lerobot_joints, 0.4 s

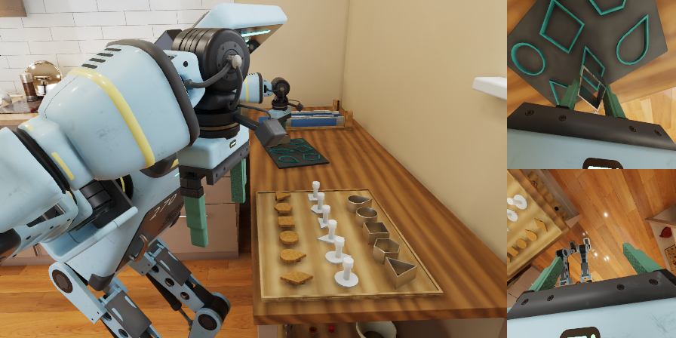R joints 159 57 -87 118 125 -109 68, 378 -261 296, 0 0 -100, 0 -100 0, 110. L joints 117 128 -85 99 -87 90 -42, 156 707 79, 0 1 -100, -24 -97 -1, 41. Torso joints 310. Base. Camera 583 -637 549, -35 85 -40, 93 37 -2
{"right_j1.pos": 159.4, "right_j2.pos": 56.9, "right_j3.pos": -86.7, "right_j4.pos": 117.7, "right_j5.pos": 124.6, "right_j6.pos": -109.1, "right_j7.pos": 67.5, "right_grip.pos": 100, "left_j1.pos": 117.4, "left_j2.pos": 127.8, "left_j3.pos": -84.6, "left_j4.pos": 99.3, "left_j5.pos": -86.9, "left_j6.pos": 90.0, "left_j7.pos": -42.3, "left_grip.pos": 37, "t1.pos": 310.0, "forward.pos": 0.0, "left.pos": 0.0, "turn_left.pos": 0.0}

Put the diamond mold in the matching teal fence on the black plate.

{"right_j1.pos": 159.3, "right_j2.pos": 56.9, "right_j3.pos": -86.8, "right_j4.pos": 117.8, "right_j5.pos": 124.5, "right_j6.pos": -109.0, "right_j7.pos": 67.5, "right_grip.pos": 100, "left_j1.pos": 119.3, "left_j2.pos": 126.2, "left_j3.pos": -91.3, "left_j4.pos": 99.3, "left_j5.pos": -89.2, "left_j6.pos": 85.4, "left_j7.pos": -41.3, "left_grip.pos": 28, "t1.pos": 311.1, "forward.pos": 0.1, "left.pos": 0.0, "turn_left.pos": 0.0}
